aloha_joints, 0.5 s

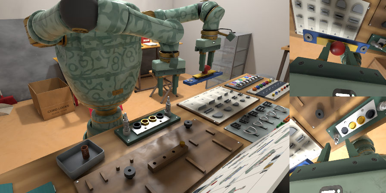R joints 113 -1 -105 94 -104 89 -93, 414 71 922, -1 -1 -100, -38 -93 1, 46. L joints 127 66 -113 124 131 -103 86, 416 299 973, 0 0 -100, -2 -100 0, 42. Torso joints 264. Base. Camera 857 -382 1199, -71 55 -43, 62 78 -2
[2.224, 1.159, -1.977, 2.158, 2.295, -1.796, 1.495, 0.39, 1.975, -0.017, -1.832, 1.634, -1.814, 1.551, -1.618, 0.42, 0.264, 0.000, 0.000, 0.000]

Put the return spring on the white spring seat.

[2.191, 0.817, -1.928, 2.167, 2.289, -1.650, 1.750, 0.30, 1.997, 0.247, -1.892, 1.716, -1.809, 1.528, -1.741, 0.42, 0.264, 0.000, 0.000, 0.000]
